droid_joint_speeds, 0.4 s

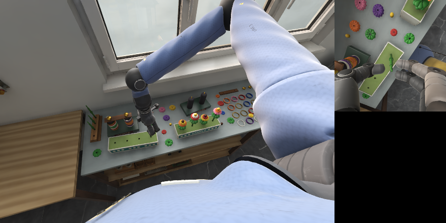R joints 92 20 -117 123 -67 -13 -15, 533 -17 926, 1 1 -100, -91 -42 -1, 24, tips 0 -24 159, 15 23 160, -15 22 160. Torso joints 849. Base. Head -15 55. Camera 127 -23 1653, 55 -15 -82, -26 -97 0

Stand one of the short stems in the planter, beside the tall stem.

[0.12, -0.09, 0.12, -0.03, -0.05, 0.21, 0.03, 0.84, 0.000, 0.000, 0.000, 0.000, 0.000, 0.000, 0.000, 0.000, 0.000, 0.003, 0.000, 0.000, 0.000, 0.00, 0.00]
